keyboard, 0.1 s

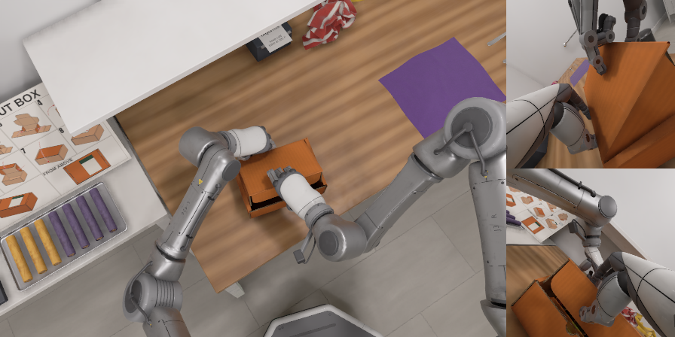R 31 1014 306, -22 85 48, -55 -51 66, 28, tips 13 19 133, 16 80 135, 7 47 78, -11 44 70. L -19 1073 413, 8 97 21, -94 14 -31, 19, tips 15 -26 134, 16 -75 135, 7 -47 80, -11 -44 72. Base. Camera 1136, -3 95 32, 100 3 0

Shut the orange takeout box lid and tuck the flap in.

R> d1 f3 s1 i1 j1 z2 index 0 1 0 L> x1
